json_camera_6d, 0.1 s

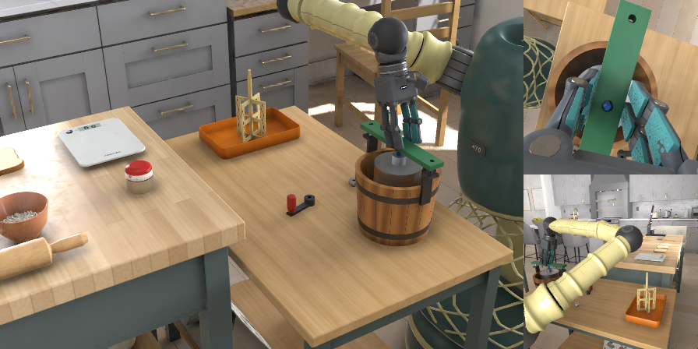R 322 -83 1642, 19 95 23, -87 27 -42, 40. Camera 1010, -2 -86 -50
{"arm": {"position": [0.322, -0.083, 1.642], "rotation": [0.465, 0.123, -0.877, -0.865, 0.272, -0.421], "gripper": 0.040}}

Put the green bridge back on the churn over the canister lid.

{"arm": {"position": [0.321, -0.083, 1.645], "rotation": [0.465, 0.123, -0.877, -0.865, 0.272, -0.421], "gripper": 0.030}}
